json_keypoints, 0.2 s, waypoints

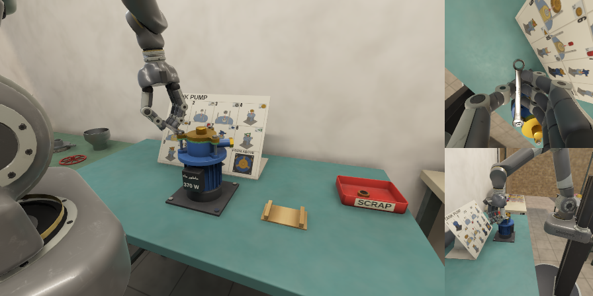R 447 298 209, 7 -2 -100, 96 -27 7, 7, tips 0 -17 176, 30 12 178, 0 13 177, -30 14 178. Camera 104 -285 371, 66 66 -36, 70 -71 -2
{"arm": {"points": [439.3, 300.8, 329.2, 434.4, 301.5, 208.5, 460.4, 294.3, 210.4], "thumb": [0.0, -17.0, 176.0], "index": [30.3, 12.2, 177.8], "middle": [0.0, 13.4, 177.2], "ring": [-30.3, 14.1, 178.0]}}

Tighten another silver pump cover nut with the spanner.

{"arm": {"points": [448.1, 298.9, 329.0, 446.6, 298.8, 208.6, 465.4, 292.3, 210.1], "thumb": [0.0, 8.0, 164.4], "index": [30.3, -0.3, 172.4], "middle": [0.0, 0.9, 172.1], "ring": [-30.3, -0.1, 172.3]}}
